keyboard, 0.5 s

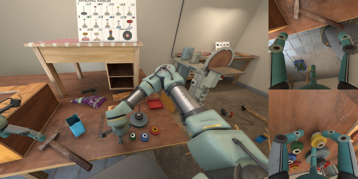R -72 513 317, -1 95 31, -3 -31 95, 57, tips 0 -38 147, 30 19 145, -30 19 145. L -401 316 135, 0 100 0, 91 0 42, 142, tips 0 82 147, 71 -41 147, -71 -41 147. Base. Head -25 33. Camera 1301, 0 55 84, 100 0 0

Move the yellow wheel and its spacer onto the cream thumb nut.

R> r9 z14 thumb 0 -7 0 index 12 6 2 middle -12 6 2
